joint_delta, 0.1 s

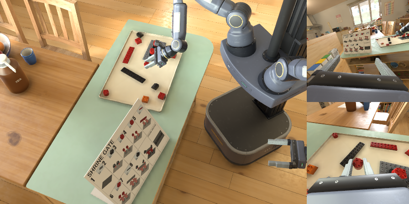R joints 50 59 47 117 30 -67 115, 547 -328 793, 72 -36 -59, -44 -90 0, 31. L joints 70 25 1 95 65 89 22, 385 479 986, 78 -61 -16, -62 -71 -33, 110. Torso joints 458. Base. Camera 979 804 2220, -20 -52 -83, -89 46 -7

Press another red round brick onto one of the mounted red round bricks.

R605436502554437595500470 L500500500500500499500500 B500500500
